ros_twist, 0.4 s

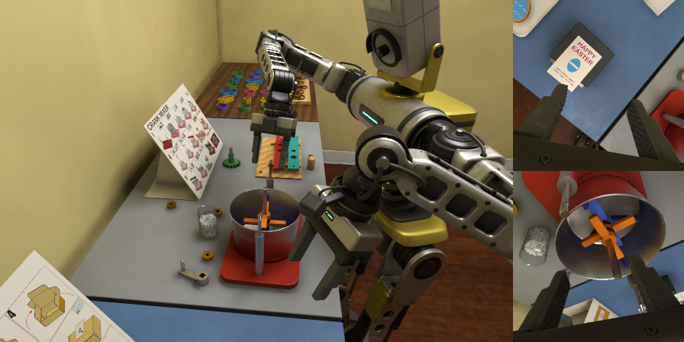R 354 -61 234, 22 33 -92, -81 59 1, 64. L 407 389 300, 38 -1 -92, 17 -98 8, 64. Base. Camera 567 745 705, -19 -84 -52, -98 22 0

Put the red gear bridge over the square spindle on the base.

right_twist: {linear: {x: -0.085, y: -0.228, z: -0.015}, angular: {x: -0.14, y: 0.13, z: -0.08}}
right_gripper: {position: 0.064}
left_twist: {linear: {x: 0.000, y: 0.000, z: 0.000}, angular: {x: 0.00, y: 0.00, z: 0.00}}
left_gripper: {position: 0.064}
cmd_vel: {linear: {x: 0.000, y: 0.000}, angular: {z: 0.000}}
